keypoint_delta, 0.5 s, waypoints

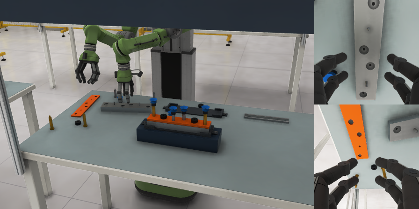R -370 573 1539, -14 91 -40, 95 0 -32, 30, tips 18 -23 147, 18 23 147, -18 23 147, -18 -23 147. L -174 654 1507, 0 100 0, -14 0 -99, 68, tips 18 42 147, 18 -42 147, -18 -42 147, -18 42 147. Base. Camera 726, -1 42 91, 100 3 0

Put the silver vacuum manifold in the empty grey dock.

R500500500496500501504500498t500500500i500500500m500500500r500500500 L501551498497501496498500505t500500500i500500500m500500500r500500500 B500500500
